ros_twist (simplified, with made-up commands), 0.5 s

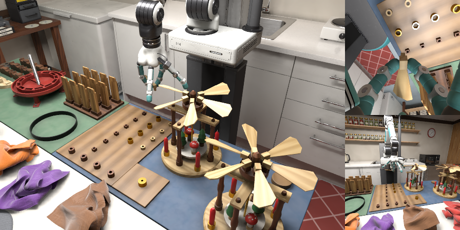R 463 38 1029, -4 -3 -100, 22 -98 2, 153, tips 0 -118 127, 112 -36 129, 8 10 148, -72 99 125, -10 -4 147. Base. Camera 1142 616 1509, -66 -49 -57, -58 81 -2

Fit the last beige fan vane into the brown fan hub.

twist: {linear: {x: 0.040, y: 0.149, z: 0.150}, angular: {x: -0.08, y: 0.03, z: -0.59}}
gripper: {position: 0.138}
thumb: {thumb_x: 0.000, thumb_y: 0.000, thumb_z: 0.000}
index: {index_x: 0.000, index_y: 0.000, index_z: 0.000}
middle: {middle_x: 0.000, middle_y: 0.000, middle_z: 0.000}
ring: {ring_x: 0.000, ring_y: 0.000, ring_z: 0.000}
little: {little_x: 0.000, little_y: 0.000, little_z: 0.000}
cmd_vel: {linear: {x: 0.000, y: 0.000}, angular: {z: 0.000}}
